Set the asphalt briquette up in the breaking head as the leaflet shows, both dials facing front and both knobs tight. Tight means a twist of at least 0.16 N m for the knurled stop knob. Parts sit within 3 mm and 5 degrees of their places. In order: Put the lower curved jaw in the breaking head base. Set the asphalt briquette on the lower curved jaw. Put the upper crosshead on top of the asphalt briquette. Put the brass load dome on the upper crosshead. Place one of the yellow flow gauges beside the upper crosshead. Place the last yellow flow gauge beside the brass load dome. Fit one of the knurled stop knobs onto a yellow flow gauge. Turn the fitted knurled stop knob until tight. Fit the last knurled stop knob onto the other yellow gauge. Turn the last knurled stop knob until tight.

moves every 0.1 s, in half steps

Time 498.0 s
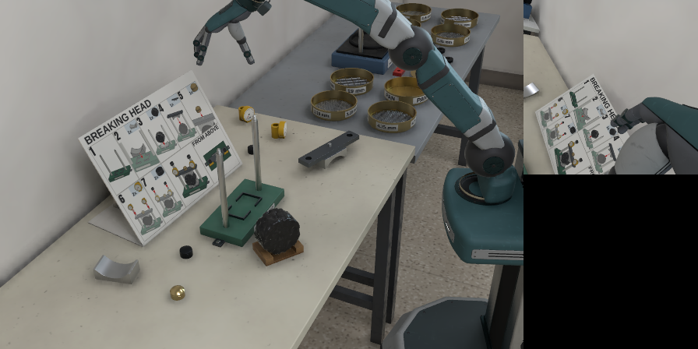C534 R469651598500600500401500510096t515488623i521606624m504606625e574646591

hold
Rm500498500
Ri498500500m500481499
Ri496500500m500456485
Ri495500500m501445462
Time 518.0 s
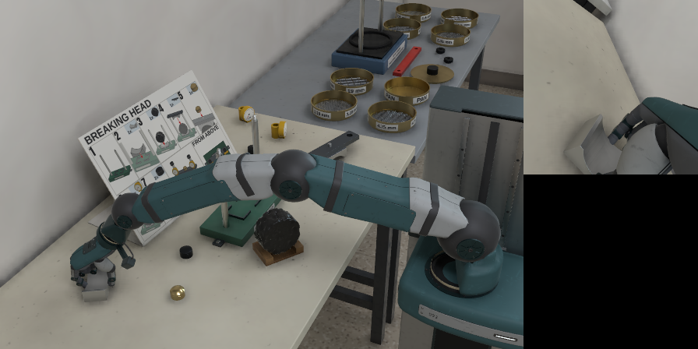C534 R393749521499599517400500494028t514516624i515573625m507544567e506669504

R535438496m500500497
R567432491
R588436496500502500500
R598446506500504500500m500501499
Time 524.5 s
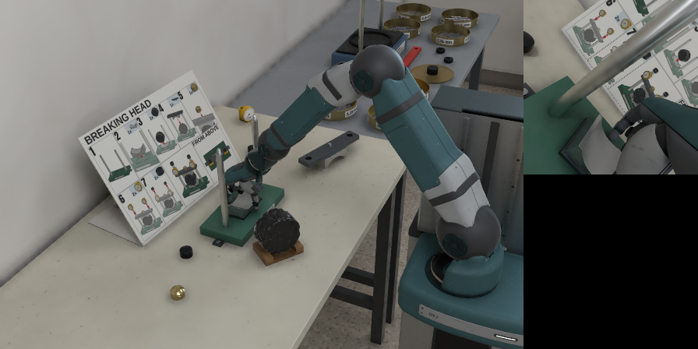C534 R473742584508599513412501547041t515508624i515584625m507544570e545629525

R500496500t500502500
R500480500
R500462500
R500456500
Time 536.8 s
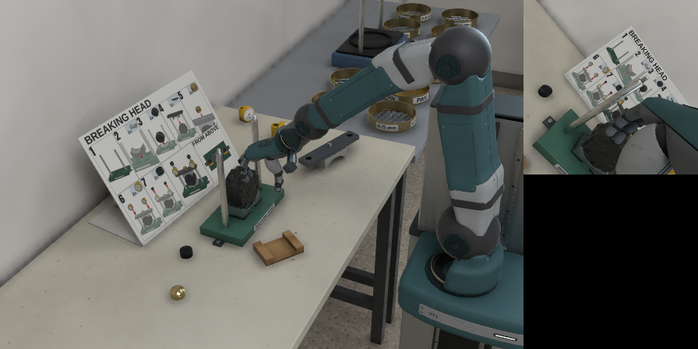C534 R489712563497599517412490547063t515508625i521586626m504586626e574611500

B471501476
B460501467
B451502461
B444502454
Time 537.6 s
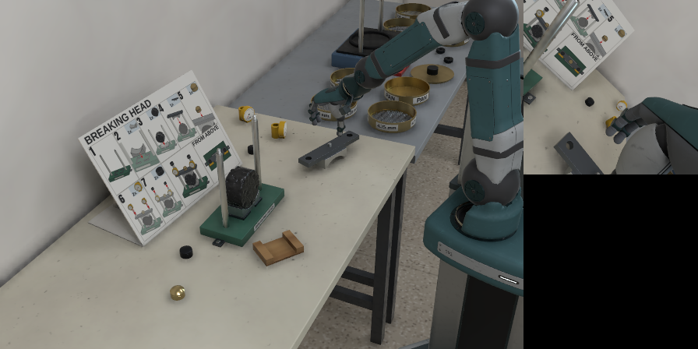C534 R534712627502599517428490569063t515508625i521586626m504586626e598611541

B443503454
B450502460
B459502467
B469501475
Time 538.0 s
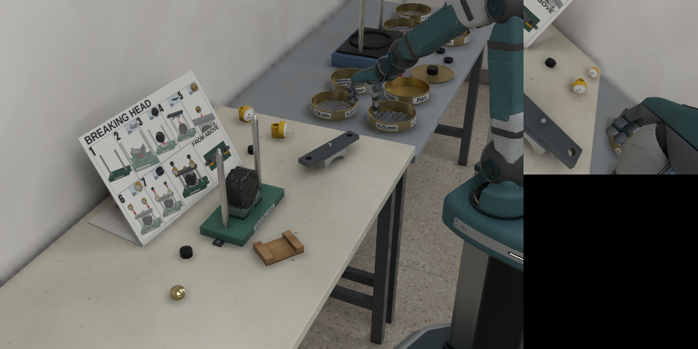C534 R557711650503599516436490576063t515508625i521586626m504586626e614611560

B480501485
R497500497 B492500494
hold
hold
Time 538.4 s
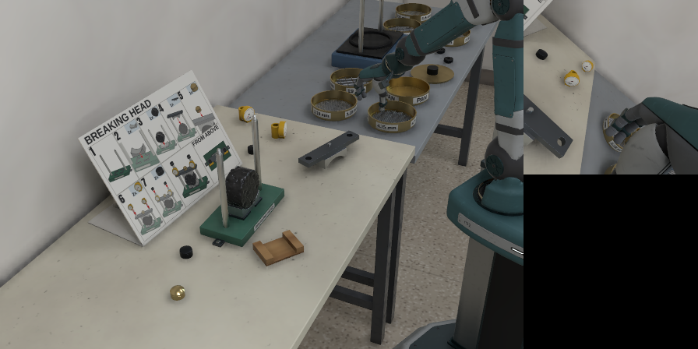C534 R563711654504599516438490578063t515508625i521586626m504586626e618611564

R503500501
hold
hold
hold
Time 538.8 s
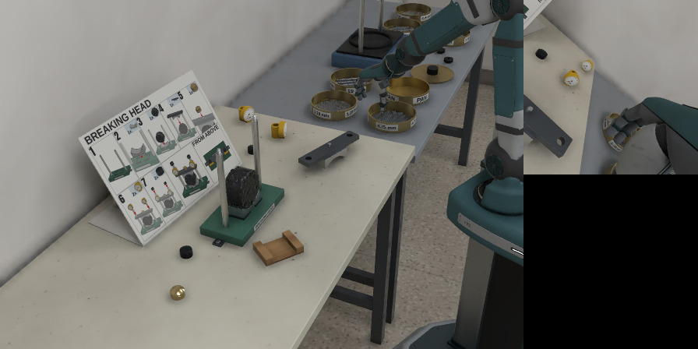C534 R563712655504599516438490578063t515508625i521586626m504586626e618611563

hold
R480514492504500505500
R460530484507498513500
R444542480511496519500
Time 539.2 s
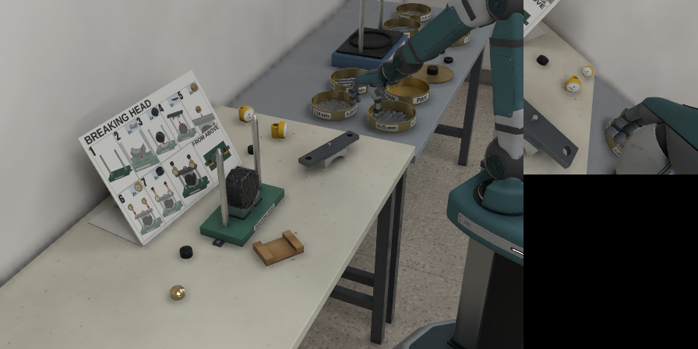C534 R559715653499598519438485577063t515508625i521586626m504586626e616612565

R431552473514494523500
R424556470513492525500
R424556470513492525500
R431552472512492523500
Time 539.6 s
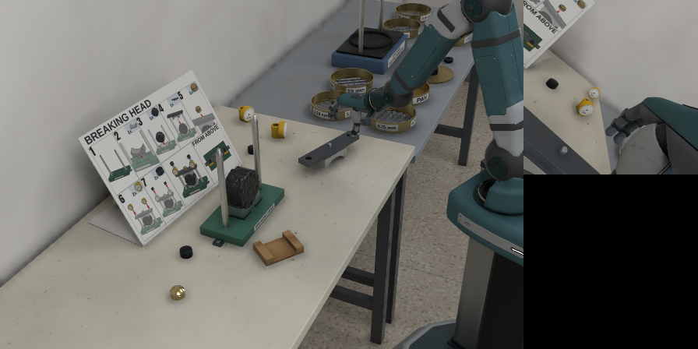C534 R541727648479593529439465570063t515508625i521586626m504586626e606615574

R441544476511492519500
R460528484507494514500
R480512490
R494504494
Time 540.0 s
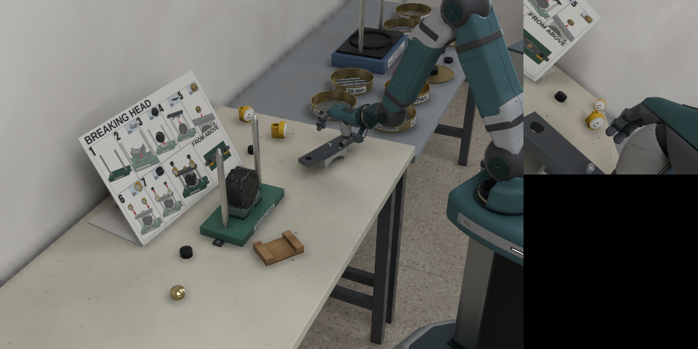C534 R534732645471590532439457567063t515508625i521586626m504586626e598620581

hold
hold
hold
R501516497503500501500
R501534496
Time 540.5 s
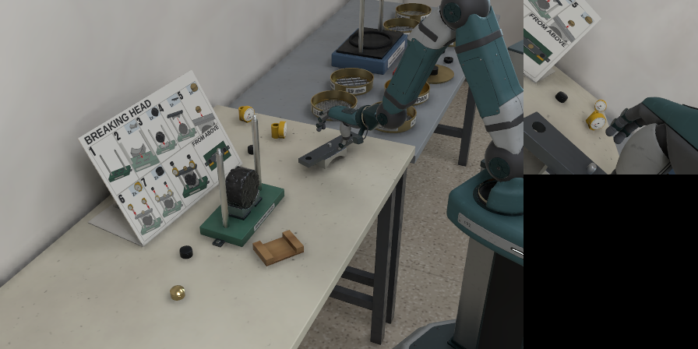C534 R534734645470590533440456566063t515508625i521586626m504586626e597621582

R501544497
R502544499
R500536500
R498526501t500503500i500496500m500495500
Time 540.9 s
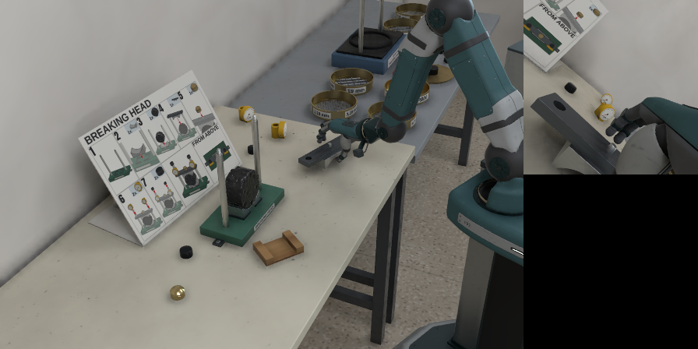C534 R534743644470590533440456566063t515508625i521586626m504586626e591626588

R498514501
R498506501i500496500m500495500
Rt500503500i500496500m500494500
Rt500503500i500495500m500494500
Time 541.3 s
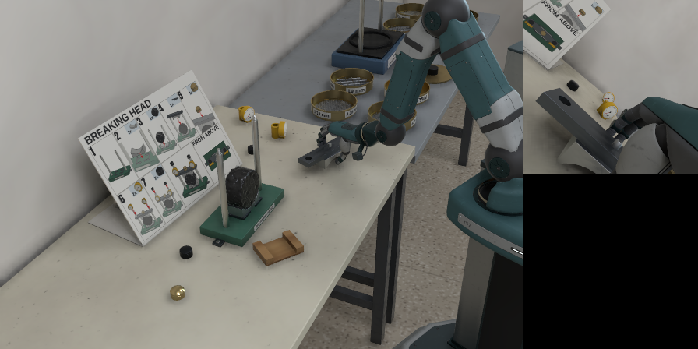C534 R534745645470590533440456566054t515511625i521581626m504579626e590627589

Rt500504500i500495500m500494500
Rt500504500i500495500m500494500
Rt500504500i500494500m500500499
R500500500t500504500i500494500
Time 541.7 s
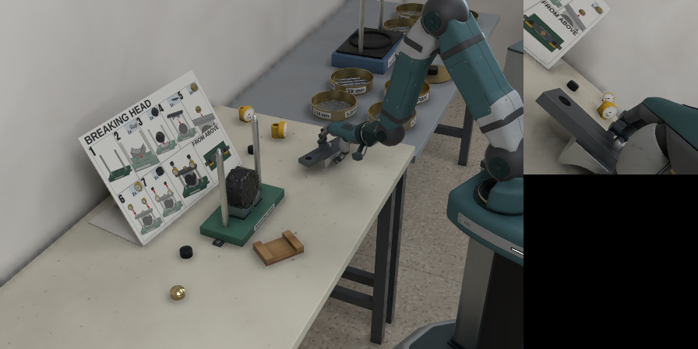C534 R534745645470590533440455566045t515516625i521575626m504576626e590627589

Rt500500499i500499499
Rt501514498i499490498m500493499
Rt502528493i499480495m500488498
Rt503538488i499473492m500485496
hold
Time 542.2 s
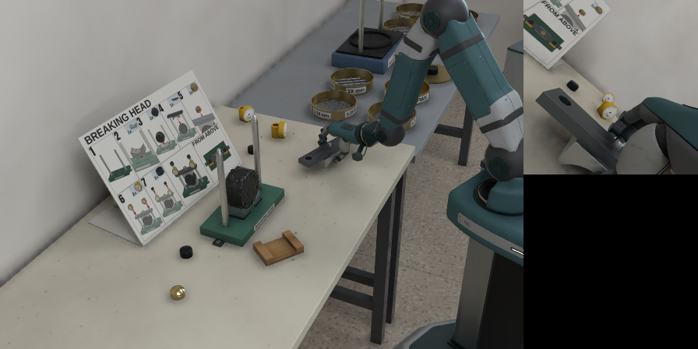C534 R534745645470589533440455566040t516519624i521573625m504574625e590628589

R502500499499500498500t503538487i499474492m501485496
R502486499
R503464497
R507436491500500500500
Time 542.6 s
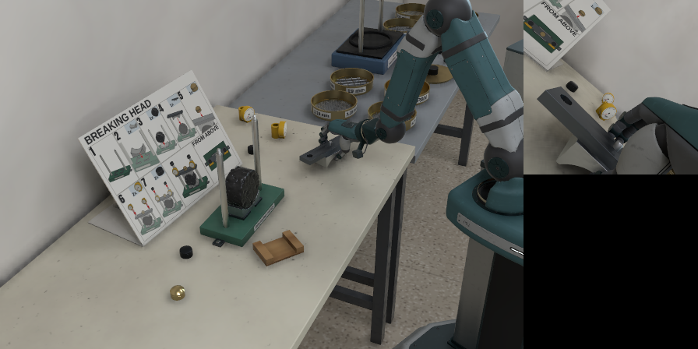C534 R534742644471590533439456566039t515518624i520572625m504573626e591626588

R514412480
R525394470
R532392463502498499500
R530402464
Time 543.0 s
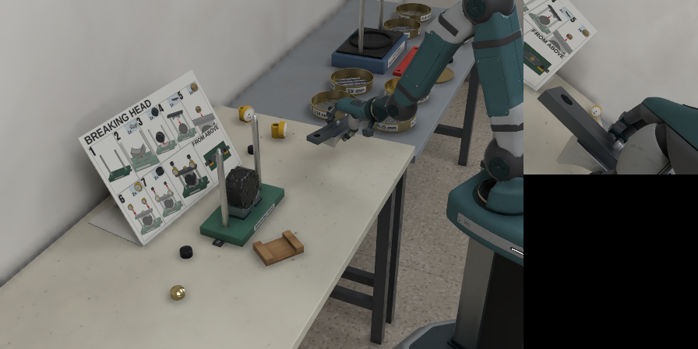C534 R539721638470590533438456565039t515518624i520571625m504572626e606614571

R525418468
R516442479
R509466490
R503484497
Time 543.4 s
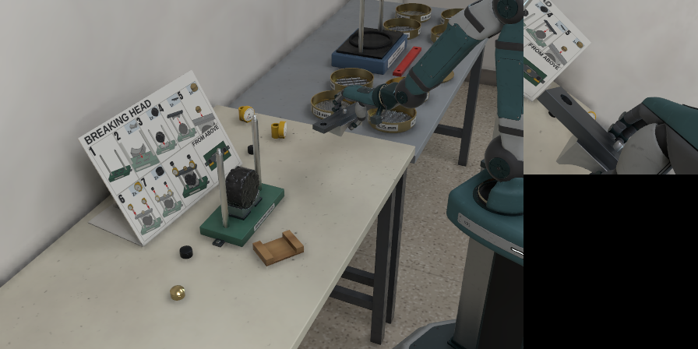C534 R542712634470590533438456565039t515518624i520571625m504572626e617611559

hold
R501492497503500501500
hold
hold
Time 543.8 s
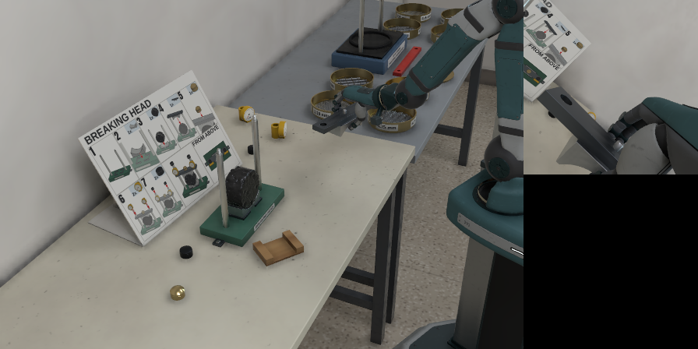C534 R542713634470589534438455564039t515517624i520571625m504572626e617611559

R502490499500500500500
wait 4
R504490499
hold
hold
hold
B504500504
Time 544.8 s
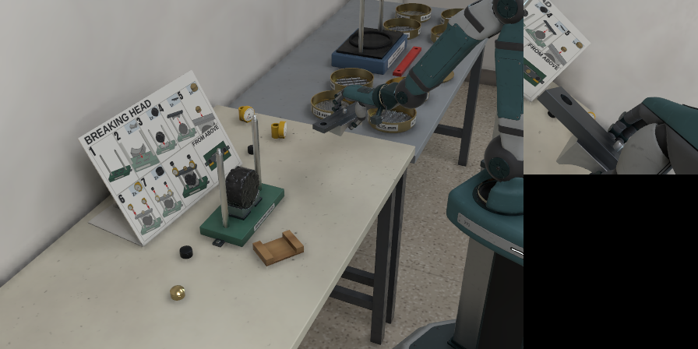C534 R542712634470589534438455564039t515517624i520571625m504572626e617611559

B514500516
B529501531
R497492492 B543502546
B552503554
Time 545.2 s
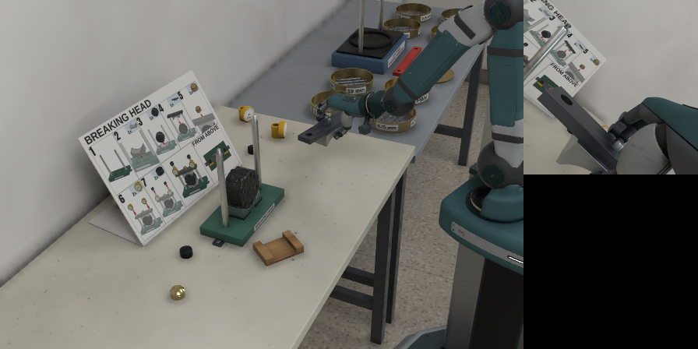C534 R531712622468589531434455560039t515518624i520571625m504572626e609611550

B556503558
B555503557
B550502552
B541502542
